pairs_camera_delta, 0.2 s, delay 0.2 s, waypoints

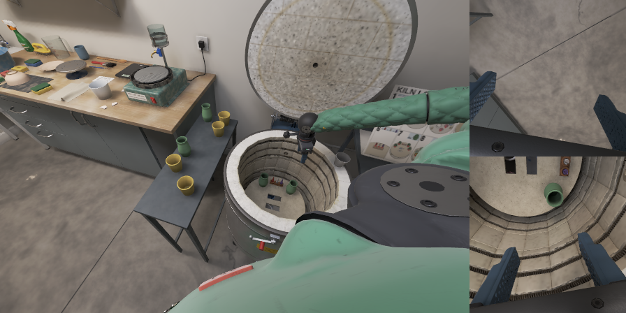R 336 -8 917, 13 63 76, 2 -77 64, 66. L -867 105 187, 0 64 77, -87 38 -32, 110. Base. Head -30 50. Camera 1266, 0 -64 -77

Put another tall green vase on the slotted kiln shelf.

R: position x=-55 y=-38 z=-68 rotation rx=-0.2 ry=-6.0 rz=-5.2 | L: position x=+0 y=+0 z=+0 | base forward=+0 left=+0 turn_left=+0.0
